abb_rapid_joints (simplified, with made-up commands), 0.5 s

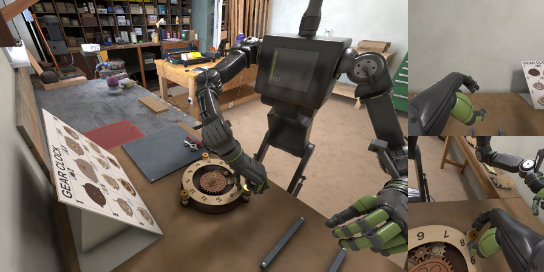R joints 75 0 -84 49 111 -76 -80, 487 88 909, -1 0 -100, -54 84 0, 34, tips 15 22 124, 24 71 125, 6 71 125, -10 40 66, -22 39 60. L joints 8 36 7 105 63 -34 13, 566 308 1029, 60 -56 -58, -78 -24 -58, 50, tips 15 -15 124, 23 -79 126, 6 -79 125, -10 -41 66, -21 -39 59. Torso joints 461. Base. Camera 886 252 1362, -63 -55 -54, -67 75 2
T_ROB_R: MoveAbsJ [74.9,0.0,-83.8,48.7,111.3,-76.1,-80.3], v10, fine, tool0;
T_ROB_R: g_MoveTo 33.5;
T_ROB_R: Set_thumb [15.2,22.2,124.5];
T_ROB_R: Set_index [23.9,71.0,125.3];
T_ROB_R: Set_middle [6.5,70.6,124.9];
T_ROB_R: Set_ring [-9.9,39.9,66.2];
T_ROB_R: Set_little [-21.6,38.8,59.6];
T_ROB_L: MoveAbsJ [8.0,36.1,6.8,105.3,63.1,-33.6,12.5], v10, fine, tool0;
T_ROB_L: g_MoveTo 49.7;
T_ROB_L: Set_thumb [15.4,-14.6,123.8];
T_ROB_L: Set_index [23.4,-79.0,125.8];
T_ROB_L: Set_middle [6.2,-79.4,125.4];
T_ROB_L: Set_ring [-9.7,-40.6,65.9];
T_ROB_L: Set_little [-21.1,-39.0,59.5];
Set_torso [461.0];
Set_base [0.0,0.0,0.0];

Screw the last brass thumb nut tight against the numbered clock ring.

T_ROB_R: MoveAbsJ [75.0,0.6,-83.6,49.6,111.3,-76.2,-79.9], v10, fine, tool0;
T_ROB_R: g_MoveTo 23.5;
T_ROB_R: Set_thumb [15.2,27.2,124.5];
T_ROB_R: Set_index [23.9,66.0,125.3];
T_ROB_R: Set_middle [6.5,66.6,124.9];
T_ROB_R: Set_ring [-10.0,40.0,65.7];
T_ROB_R: Set_little [-21.4,38.8,59.6];
T_ROB_L: Set_thumb [15.5,-14.5,123.9];
T_ROB_L: Set_index [23.4,-79.0,125.3];
T_ROB_L: Set_middle [6.2,-79.1,125.2];
T_ROB_L: Set_ring [-9.8,-40.7,66.4];
T_ROB_L: Set_little [-20.8,-39.0,59.6];
